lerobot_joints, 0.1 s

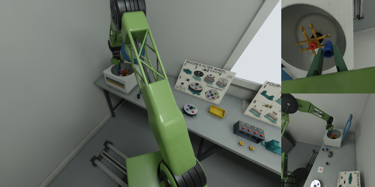R joints -13 45 86 0 48 146, 936 198 191, 0 0 -100, -72 69 0, 28. Torso joints 672. Base. Head -12 46. Camera 19 178 794, 68 -14 -72, -21 -98 0
{"j1.pos": -12.7, "j2.pos": 45.3, "j3.pos": 86.4, "j4.pos": 0.2, "j5.pos": 48.1, "j6.pos": 146.3, "grip.pos": 27, "t1.pos": 671.6, "forward.pos": 0.0, "left.pos": 0.0, "turn_left.pos": 0.0, "pan.pos": -12.0, "tilt.pos": 46.0}

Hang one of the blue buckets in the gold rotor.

{"j1.pos": -12.7, "j2.pos": 45.8, "j3.pos": 86.8, "j4.pos": 0.2, "j5.pos": 47.2, "j6.pos": 146.3, "grip.pos": 17, "t1.pos": 671.5, "forward.pos": 0.1, "left.pos": 0.2, "turn_left.pos": 0.0, "pan.pos": -11.8, "tilt.pos": 45.9}
